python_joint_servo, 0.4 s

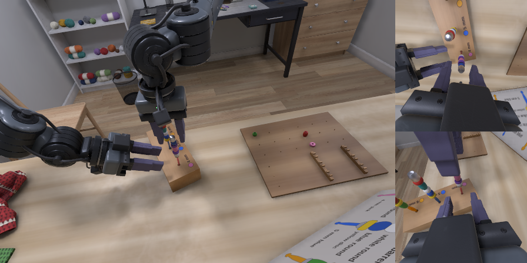R joints 15 33 -69 75 -26 15 7, 293 -30 102, 6 85 -53, 100 -7 0, 40. L joints -5 2 -31 95 -48 -90 -117, 297 22 168, 0 -1 -100, 27 96 -1, 40. Torso joints 786. Base. Camera 648 17 512, -70 14 -70, 29 95 -10
right.servo_j([0.255, 0.582, -1.206, 1.301, -0.458, 0.269, 0.128])
right.gripper.move(0.040)
left.servo_j([-0.080, 0.043, -0.539, 1.659, -0.833, -1.567, -2.045])
left.gripper.move(0.040)
torso.move(0.786)
base.move(0.000, 0.000, 0.000)

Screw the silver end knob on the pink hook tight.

right.servo_j([0.238, 0.811, -1.176, 1.551, -0.467, 0.279, 0.213])
left.servo_j([-0.180, -0.014, -0.460, 1.827, -0.761, -1.704, -1.982])
